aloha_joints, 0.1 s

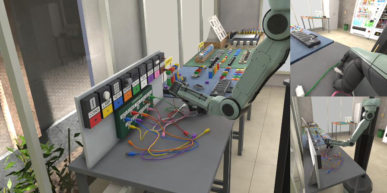R joints 67 21 77 -46 -106 138, 117 -548 858, -21 -45 -87, -91 42 0, 13, tips 22 34 128, 23 79 131, 8 53 90, -14 48 80. Torso joints 693. Base. Camera 825 768 1550, -26 -89 -36, -95 31 -8
[1.170, 0.360, 1.343, -0.809, -1.844, 2.408, 0.11, 0.022, 0.034, 0.128, 0.023, 0.079, 0.131, 0.008, 0.053, 0.090, -0.014, 0.048, 0.080, 0.693, 0.000, 0.000, 0.000]

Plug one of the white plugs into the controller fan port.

[1.171, 0.359, 1.317, -0.804, -1.822, 2.429, 0.11, 0.022, 0.034, 0.128, 0.023, 0.079, 0.130, 0.008, 0.053, 0.090, -0.014, 0.048, 0.080, 0.693, 0.000, 0.000, 0.000]
